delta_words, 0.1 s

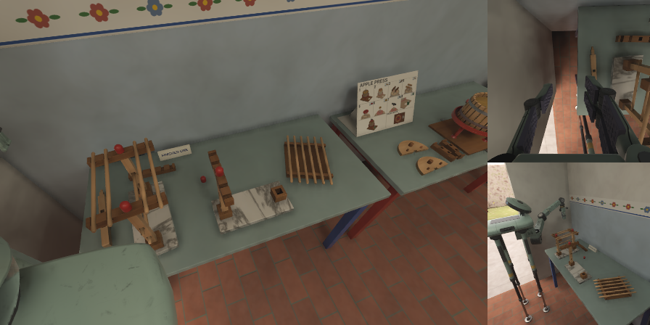R -728 454 446, 0 100 0, 95 0 31, 50. Base. Camera 1590, 0 76 64, 100 0 0

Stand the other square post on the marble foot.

R right 23 down 1 away 6 tipnear 1 ccw 1 B500500500
